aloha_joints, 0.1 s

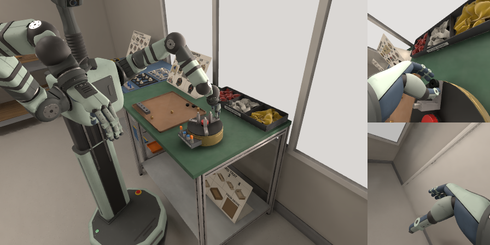R joints 168 24 26 92 45 -35 -29, 525 -250 458, 0 0 -100, 100 0 0, 81, tips 13 -10 103, 18 89 104, 3 89 105, -11 90 102. L joints 123 15 3 91 54 -27 77, 456 430 112, 1 0 -100, 41 -91 0, 28, tips 12 -18 105, 20 -59 106, 5 -59 105, -9 -34 55. Torso joints 798. Base. Camera 979 -505 762, -53 65 -54, 80 59 -7
[2.138, 0.258, 0.046, 1.596, 0.935, -0.471, 1.337, 0.35, 0.012, -0.018, 0.105, 0.020, -0.059, 0.106, 0.005, -0.059, 0.105, -0.009, -0.034, 0.055, 2.936, 0.422, 0.454, 1.609, 0.779, -0.617, -0.506, 1.00, 0.013, -0.010, 0.103, 0.018, 0.089, 0.104, 0.003, 0.089, 0.105, -0.011, 0.090, 0.102, 0.798, 0.000, 0.000, 0.000]

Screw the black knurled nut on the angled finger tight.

[2.018, 0.253, 0.055, 1.326, 1.060, -0.804, 1.469, 0.34, 0.013, -0.019, 0.105, 0.020, -0.059, 0.105, 0.005, -0.059, 0.105, -0.009, -0.034, 0.055, 2.938, 0.423, 0.454, 1.610, 0.780, -0.617, -0.506, 1.00, 0.013, -0.010, 0.103, 0.018, 0.089, 0.104, 0.003, 0.089, 0.105, -0.011, 0.090, 0.102, 0.798, 0.000, 0.000, 0.000]
